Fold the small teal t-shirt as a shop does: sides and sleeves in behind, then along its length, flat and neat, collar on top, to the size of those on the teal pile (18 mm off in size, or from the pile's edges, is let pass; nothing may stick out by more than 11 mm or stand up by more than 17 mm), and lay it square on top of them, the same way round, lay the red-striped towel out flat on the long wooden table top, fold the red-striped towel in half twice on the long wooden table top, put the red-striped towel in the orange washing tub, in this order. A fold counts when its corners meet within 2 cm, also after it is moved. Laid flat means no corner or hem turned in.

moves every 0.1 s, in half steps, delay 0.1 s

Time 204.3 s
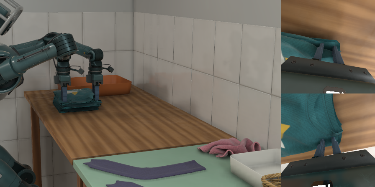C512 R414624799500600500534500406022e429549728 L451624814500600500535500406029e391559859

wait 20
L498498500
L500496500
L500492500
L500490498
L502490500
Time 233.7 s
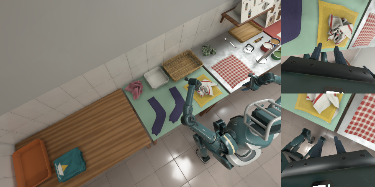C564 R693801395468594511540503592039e780779382 L597805400537591519581459541040e559767318

L508528519510498481500
L508530521512498477497
L508532523514498477500
L510536525514498475500
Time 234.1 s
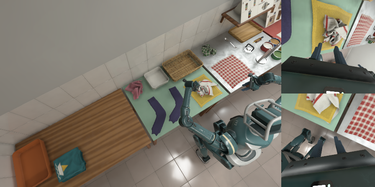C564 R693801395468594511540503592039e780779382 L598811404549583526574445538037e556774317

L512536525514498473500
L510536525514498473500
L508536525514498475500
L510536525514498475500
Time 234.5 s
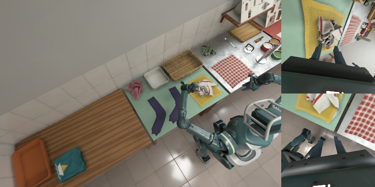C564 R693801395468594511540503592039e780779382 L600818409563570534562428532037e553784317

L510534523512498475500
L508530521512496477500
L508528519512498479500
L506526519512498481500
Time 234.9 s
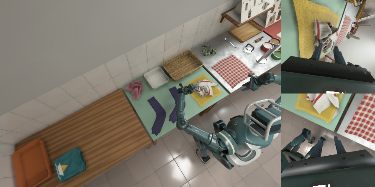C564 R693801395468594511540503592039e780779382 L602825414574554541547416526037e553795317

L507522517509498485500
L505518512507498489500
L503512506505500492500
L502504502
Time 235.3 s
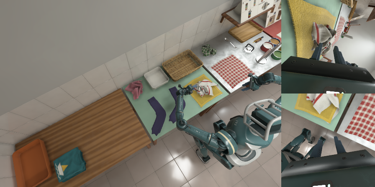C564 R693801395468594511540503592039e780779382 L604830418579542545537409521037e554804318

hold
hold
L506504502
L514508505
